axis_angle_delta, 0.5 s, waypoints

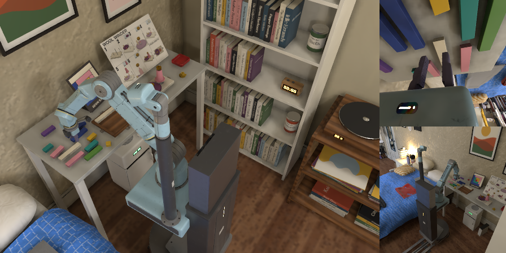R 577 108 64, 0 0 -100, -100 8 0, 29. Base. Camera -536 758 1393, 37 -57 -73, -84 -54 -1

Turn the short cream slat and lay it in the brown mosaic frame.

position: -0.3 5.1 -1.9; rotation: -1.00 0.03 0.08 0.5
base: 0.0 0.0 0.0
